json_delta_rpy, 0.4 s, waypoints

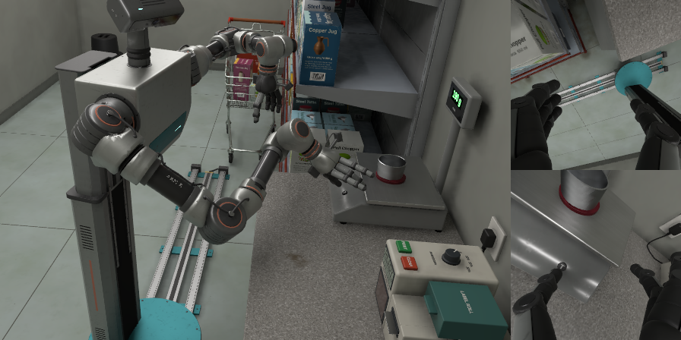R 667 93 129, 74 19 -65, 58 -67 47, 105, tips 0 -62 145, 23 102 129, 0 61 147, -23 102 129. L 327 392 186, 0 0 -100, -25 -97 0, 106, tips 0 63 145, 23 -61 146, 0 -60 146, -23 -61 146. Base. Camera 694 -1201 855, -21 85 -49, 96 27 5

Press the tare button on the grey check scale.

{"right": {"position": {"x": 18.1, "y": 2.8, "z": -18.9}, "rotation": {"roll": 0.1, "pitch": 0.0, "yaw": 0.1}, "thumb": {"thumb_x": 0.0, "thumb_y": -0.1, "thumb_z": -0.1}, "index": {"index_x": 0.0, "index_y": -0.5, "index_z": 0.7}, "middle": {"middle_x": 0.0, "middle_y": -0.3, "middle_z": 0.0}, "ring": {"ring_x": 0.0, "ring_y": -0.5, "ring_z": 0.7}}, "left": {"position": {"x": 0.3, "y": 0.0, "z": -0.2}, "thumb": {"thumb_x": 0.0, "thumb_y": -0.3, "thumb_z": -0.3}, "index": {"index_x": 0.0, "index_y": -0.6, "index_z": 0.2}, "middle": {"middle_x": 0.0, "middle_y": -0.1, "middle_z": -0.1}, "ring": {"ring_x": 0.0, "ring_y": -0.3, "ring_z": 0.1}}, "base": {"forward": 0.0, "left": 0.1, "turn_left": 0.0}}
